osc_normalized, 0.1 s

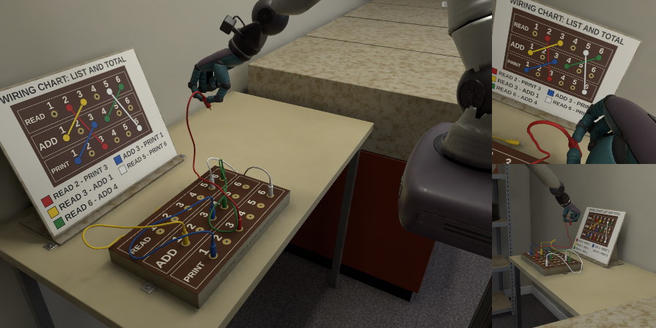R 609 24 257, 2 34 -94, 100 -5 0, 1, tips 17 36 106, 18 58 108, 7 45 63, -10 43 56, -22 42 51. Base. Camera 94 694 612, 44 -73 -52, -85 -52 0

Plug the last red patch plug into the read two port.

[-0.006, 0.137, -0.015, 0.102, -0.006, 0.061, 1.00, 0.000, 0.000, 0.000, 0.000, 0.000, 0.000, 0.000, 0.000, 0.000, 0.000, 0.000, 0.000, 0.000, 0.000, 0.000, 0.000, 0.000, 0.000]
